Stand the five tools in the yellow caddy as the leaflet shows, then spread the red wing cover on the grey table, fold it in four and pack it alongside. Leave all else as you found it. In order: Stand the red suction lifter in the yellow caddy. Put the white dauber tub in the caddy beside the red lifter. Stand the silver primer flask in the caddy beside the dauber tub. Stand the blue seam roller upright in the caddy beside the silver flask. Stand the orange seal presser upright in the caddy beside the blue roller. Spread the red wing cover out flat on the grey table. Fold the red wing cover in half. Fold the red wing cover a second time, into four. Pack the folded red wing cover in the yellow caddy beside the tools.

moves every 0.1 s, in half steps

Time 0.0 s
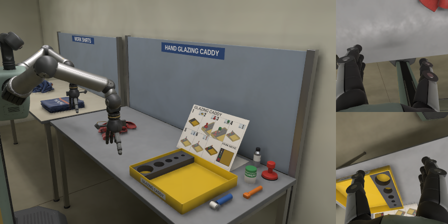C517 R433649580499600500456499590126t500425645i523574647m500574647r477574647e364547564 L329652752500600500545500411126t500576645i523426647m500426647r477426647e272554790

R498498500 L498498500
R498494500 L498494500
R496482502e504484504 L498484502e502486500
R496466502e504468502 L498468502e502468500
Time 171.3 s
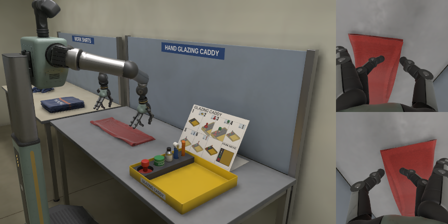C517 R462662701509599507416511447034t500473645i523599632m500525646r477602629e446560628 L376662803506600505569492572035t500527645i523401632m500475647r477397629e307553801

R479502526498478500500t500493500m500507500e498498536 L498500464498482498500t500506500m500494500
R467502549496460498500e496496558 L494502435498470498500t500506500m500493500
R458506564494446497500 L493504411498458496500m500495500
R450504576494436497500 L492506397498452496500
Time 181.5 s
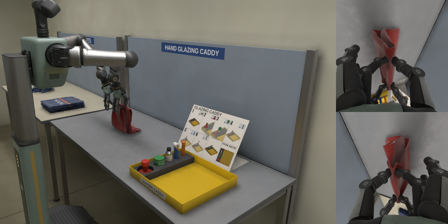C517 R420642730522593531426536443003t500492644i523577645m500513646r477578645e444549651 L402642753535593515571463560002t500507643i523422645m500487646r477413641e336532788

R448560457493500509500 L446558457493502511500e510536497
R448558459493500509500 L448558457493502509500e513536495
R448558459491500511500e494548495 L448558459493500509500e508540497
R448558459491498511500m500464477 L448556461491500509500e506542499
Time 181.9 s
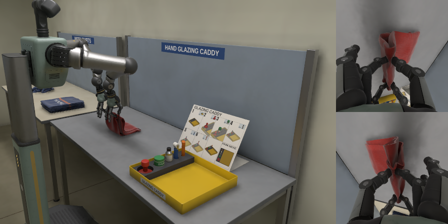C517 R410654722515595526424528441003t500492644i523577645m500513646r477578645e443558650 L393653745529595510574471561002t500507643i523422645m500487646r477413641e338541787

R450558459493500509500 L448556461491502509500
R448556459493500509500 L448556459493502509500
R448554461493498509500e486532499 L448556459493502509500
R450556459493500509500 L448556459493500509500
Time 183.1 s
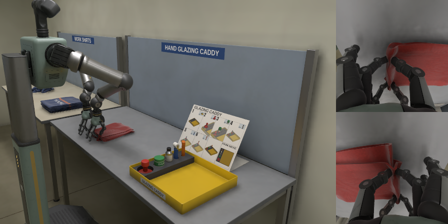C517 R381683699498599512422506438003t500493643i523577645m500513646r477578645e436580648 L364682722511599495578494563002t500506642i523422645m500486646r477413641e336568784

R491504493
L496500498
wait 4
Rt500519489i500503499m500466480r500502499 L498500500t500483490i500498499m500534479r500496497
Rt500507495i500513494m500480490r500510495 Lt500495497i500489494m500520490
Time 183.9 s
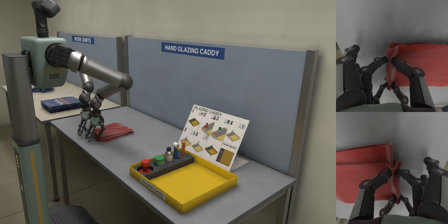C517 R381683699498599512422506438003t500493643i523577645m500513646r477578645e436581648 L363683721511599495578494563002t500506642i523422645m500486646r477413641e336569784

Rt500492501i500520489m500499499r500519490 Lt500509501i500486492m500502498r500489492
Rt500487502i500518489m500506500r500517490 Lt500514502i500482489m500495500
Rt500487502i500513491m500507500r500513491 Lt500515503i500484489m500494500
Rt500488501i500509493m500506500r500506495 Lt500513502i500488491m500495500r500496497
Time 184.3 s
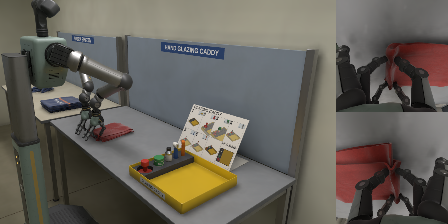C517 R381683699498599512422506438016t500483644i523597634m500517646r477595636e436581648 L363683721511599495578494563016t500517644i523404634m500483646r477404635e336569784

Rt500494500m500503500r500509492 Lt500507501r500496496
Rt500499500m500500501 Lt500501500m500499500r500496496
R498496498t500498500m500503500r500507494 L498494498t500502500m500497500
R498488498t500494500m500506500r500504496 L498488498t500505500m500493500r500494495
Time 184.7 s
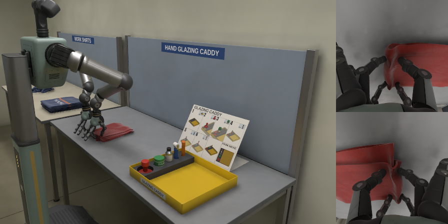C517 R381683699498599512422505438025t500478645i523602630m500520647r477600631e436580648 L363683721511599495578494563026t500523645i523398629m500480646r477403634e336569784

R498476500t500491500m500509500 L498478500t500509500m500490500
R498462500t500490500m500510500r500501499 L498464500t500510500m500490500
R498452500502500498500 L498452498502500498500e510466505
R498444500504500496500 L498446498504498496500r500499499e514462501
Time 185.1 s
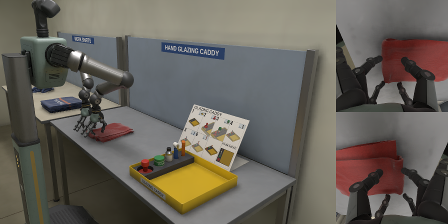C517 R381675699498599512422506438044t500469645i523602630m500530647r477603628e438577648 L363675721512599496578493563045t500532645i523398629m500469646r477398629e337564785

R498450498504500496500 L496450498504498496500
R498462500502498496500 L496462498504500496500
R498478500500498496500 L498478498
R498490500500500498500
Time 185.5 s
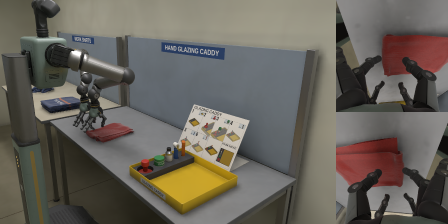C517 R381667699501599515423510437047t500467645i523602630m500532647r477603629e439573650 L363667721514599498577490563048t500534645i523398629m500468646r477397629e339559785

hold
hold
hold
hold
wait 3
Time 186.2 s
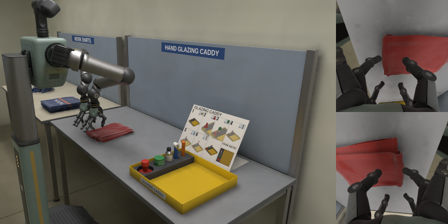C517 R381667699501599515423510438047t500467645i523602630m500532647r477603629e439573650 L363667721514599499577490563048t500534645i523398629m500468646r477397629e339559785

R492512497500502498500e499504506 L494512495500500498500
R489528493502502498500 L491528493500502498500
R485542490502502498500 L487544491502502498500
R485552490502504498500 L489552489502502496500
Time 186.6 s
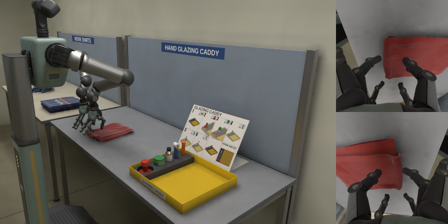C517 R380671698502599515422511438047t500467645i523602630m500532647r477603629e437576650 L362671720515599499577489562048t500534645i523398629m500468646r477397629e338564784

R489552493 L493550493
R494544495500502498500 L496542496e484538498
R498538498 L498538498e476542502
R498532500 L498532500e478534502
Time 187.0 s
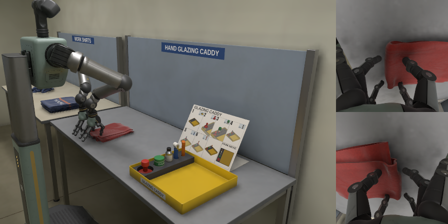C517 R378682697503599516421512440047t500467645i523602630m500532647r477603629e435583649 L361682719516599500578488562048t500534645i523398629m500468646r477397629e335573783

R500524500 L498524500
R498514498 L498514500
R498506498 L498506498
Rt500499500
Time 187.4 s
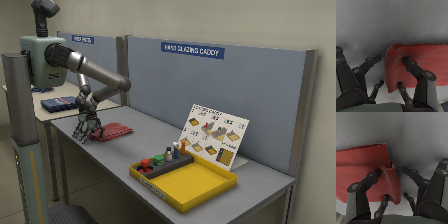C517 R378687697504599516421513440048t500467645i523602630m500532647r477603629e434585648 L361687719517599500578487562048t500534645i523398629m500468646r477397629e334576782

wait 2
L498504498
R500504498t500501501m500498500 Lt500499500m500501500
Rt500504500m500495500 L498504500t500495500m500505500
hold
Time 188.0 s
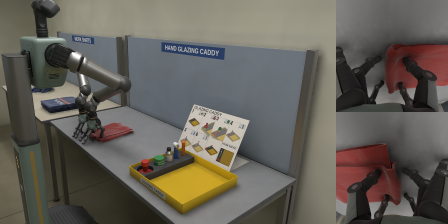C517 R378687697504599516421513440046t500467645i523602630m500531646r477603629e434585648 L361687719517599500578487562047t500534645i523398629m500469646r477397629e334576782

Rt500505500m500495500
R498504498m500495500 Lt500501500m500504500
Rm500495500 Lt500501500m500504500
Rt500499500m500495500 Lm500504500
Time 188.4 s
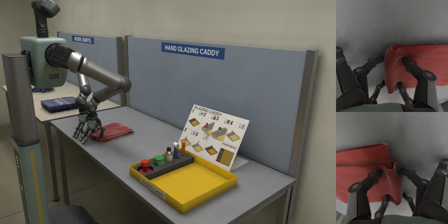C517 R378687697504599517421513440038t500468645i523602630m500525646r477603629e434585648 L361687720517599500578486562041t500533644i523398629m500474646r477397629e334576783

Rm500495500 L496504498m500504500
Rm500495500 Lm500504500
Rm500495500 Lm500504500
Rt500500501m500495500 Lt500501500m500504500
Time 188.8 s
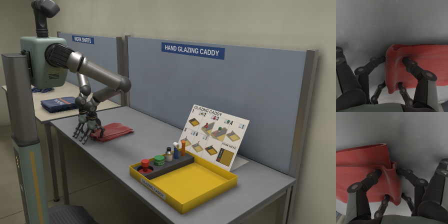C517 R378687697504599517421513440034t500467644i523602630m500519646r477603629e434585648 L361687719517599500578486562037t500534644i523398629m500479646r477397629e334576782

Rt500499501m500495500 Lm500504500
Rm500495500 Lm500504501
Rm500495500 Lt500501501m500504501
Rm500495500 Lm500505500
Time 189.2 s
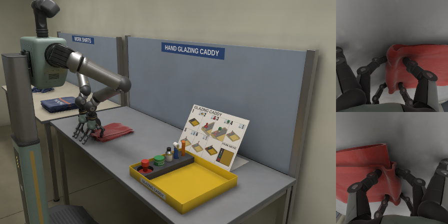C517 R378687697504599517421513440029t500467645i523602630m500514647r477603629e434585648 L361687719517599500578487562034t500534644i523398629m500483647r477397629e334576782

Rm500495500 Lm500506500
Rm500495500 Lm500506500
Rm500495500 Lm500506500
Rm500495500 Lm500507499
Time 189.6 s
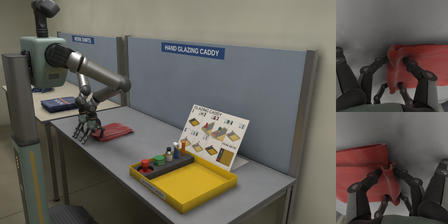C517 R378687697504599517421513440025t500466645i523602630m500510647r477603629e434585648 L361687719517599500578487562030t500535644i523398629m500487647r477397629e334576782

Rm500494500 Lm500507499
Rm500494499 Lm500507499
Rm500493499 Lm500506499
Rt500506499m500490495r500499501 Lm500506499
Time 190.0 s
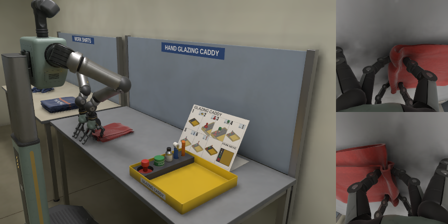C517 R378687697504599517421513440022t500466645i523602630m500505647r477603629e434585648 L361687719517599500578487562024t500535645i523398629m500494647r477397629e334576782

Rt500517496i500498502m500477486r500496504 Lm500506499
Rt500527491i500495504m500466475r500494505 Lt500499500m500502499
Rt500529490i500492506m500469476r500494505 Lt500488498i500503502m500515492r500502502
Ri500493506m500474480r500494505 Lt500478494i500506505m500527482r500505504
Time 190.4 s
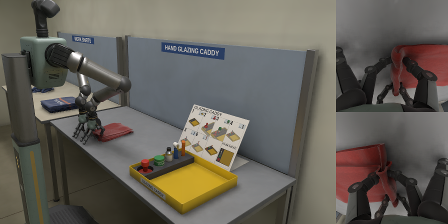C517 R378687697504599517421513440006t500470644i523597634m500494641r477598633e434585648 L361687719517599500578487562017t500534644i523398630m500499645r477397629e334576782

Ri500494505r500494505 Lt500471491i500506505m500534474r500506505
Ri500493504r500494505 Li500506505m500529478r500506505
Rr500494504 Li500506505r500506505
Ri500496503r500496503 Lt500474491i500507505r500506505
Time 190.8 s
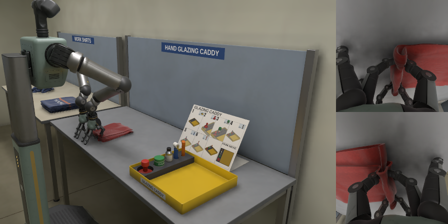C517 R378687697504599516421513440005t500470643i523590639m500494641r477591638e434585648 L361687719517598500577486562007t500530644i523405635m500506642r477404635e334576782

Rr500497502 Li500507504r500507505
Rr500496502 Lt500474491i500507504
Rr500498501 Li500507504
R498498498r500498501 L496498498i500507504r500503502
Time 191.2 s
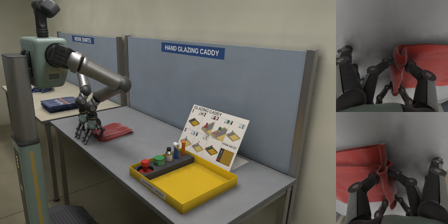C517 R378687697504599516421513440005t500471643i523591639m500494641r477587641e434585648 L361687719517599500578487562007t500530644i523410639m500506642r477411640e334576782

R500490498498498502500r500496502 L496490498i500507504r500504502
R502476502498496502500 L498476500498498502500i500507504
R505460507500496500500 L502460504t500474491i500507503
R517442514502498496500r500497502 L513444513502498498500r500504502
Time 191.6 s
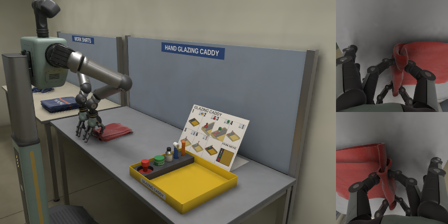C517 R379682698503599516422512438005t500472643i523589640m500494641r477583643e435582649 L361682720516599499577488563005t500529644i523419644m500506641r477415642e334573784

R526428521507500493500t500519494i500499501m500480487r500496502e519452514 L524430520507498495500r500504502
R533420527509500491500t500513497i500498501m500487493r500496502e516444518 L533420527509498491500m500527479r500504502
R539416532509500489500t500510498m500491496r500498501e514442517 L539416530509498489500r500503502
R541414534509500487500r500499500e514436519 L541416534509498487500r500503501
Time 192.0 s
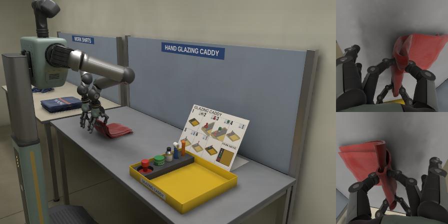C517 R387665704509597522423521439006t500470644i523587641m500494642r477580645e439570652 L369665726523597505575479563005t500529644i523423645m500507641r477419644e336561786

R541414536509500487500i500498501r500499500e513416529 L541416534511500487500m500527480
R541412536509502487500t500512497e513396533 L541414534511500487500r500501500
R541414534509502487500i500497501r500498500e505398527 L541414534511498489500r500502500
R541414534509500487500e500400516 L543416534511498489500
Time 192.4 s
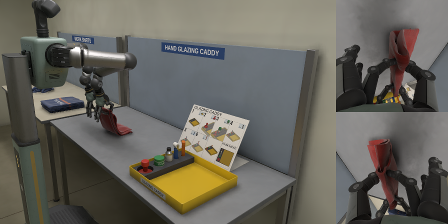C517 R396646712519594528425532442006t500470645i523585642m500494642r477578645e441550658 L378646734531594512572468561004t500529644i523423645m500507641r477421645e337546788

R541412534509500487500i500497501e495398506 L543414532511500487500
R541414532509502487500i500496502e496416496 L541414532511500487500e494420499
R539414532511502487500i500495502e493418491 L541414532511500487500e495406491
R541412532511500487500e489414489 L541414532511498487500e489420491
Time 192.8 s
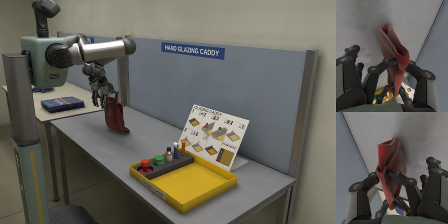C517 R406627720528589535429544445006t500470645i523581644m500494642r477577645e440529658 L388627742540589520568456558004t500529644i523423645m500507641r477423645e336528787

R539412532511500487500i500497501e490426483 L539414530511498487500e480440498
R537412532511502487500 L539414532512500485500e479432492
R539412532512502485500e486436481 L541412534512500485500e475422486
R541412532512502485500e480430480 L539414532511498487500e477436488
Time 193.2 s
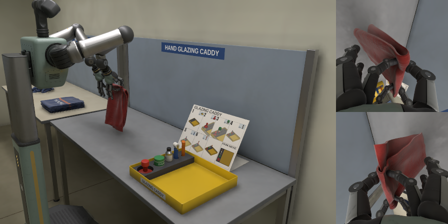C517 R414611726535584541432553449006t500470645i523578645m500494642r477577645e437514654 L396611748548584526564446555004t500530644i523423645m500508641r477423645e332512785

R539412532512500485500e482442476 L539412530512498485500e477452494
R539412530511500487500e488458475 L539412530512500485500e472462497
R539412530511502487500 L541412532512500485500e472468499
R537416530511502487500 L539418530511500487500e476474500
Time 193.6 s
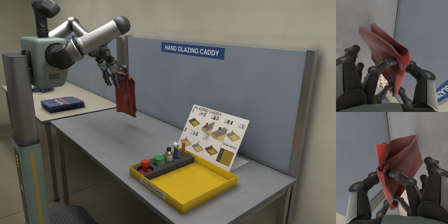C517 R424591734543576548438564454006t500470645i523578645m500494642r477577645e434502649 L406591756556576533557436551004t500530644i523423645m500508641r477423645e326503783

R533424527509500487500 L533426527509498487500e480476496
R526444521507500491500 L524442520507498491500
R515464512507500493500 L515462512507500495500
R506482505 L506482505504500496500
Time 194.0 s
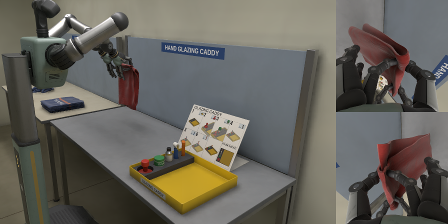C517 R431577740550569552444572459006t500470645i523578645m500494642r477577645e433498646 L413576762561569538552429547004t500530644i523423645m500508641r477423645e322498782

hold
hold
hold
R496498498
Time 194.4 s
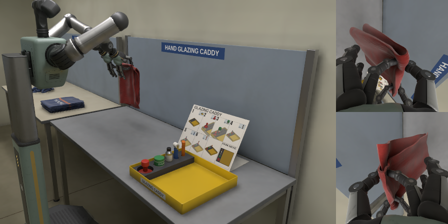C517 R431576740550569553444572459006t500470645i523578645m500494642r477577645e432498645 L413576762562569539551428547004t500530644i523423645m500508641r477423645e322498782

hold
R496498498
R496498498
R496498498
